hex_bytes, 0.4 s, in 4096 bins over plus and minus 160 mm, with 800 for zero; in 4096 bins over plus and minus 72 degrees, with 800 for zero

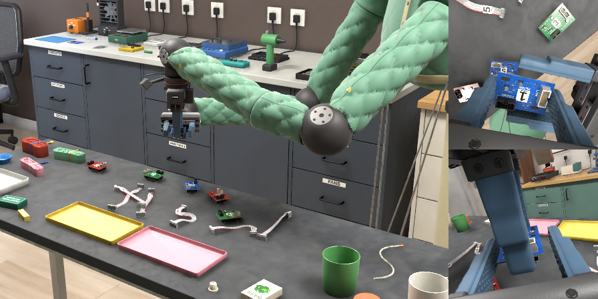R -131 563 1715, -2 0 -100, -100 0 2, 56. L -130 552 1716, 0 100 1, 1 -1 100, 59. Camera 1521, 0 34 94, 100 0 0

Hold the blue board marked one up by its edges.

8017FE8018008008007CD7FC8217FE8008008008DC
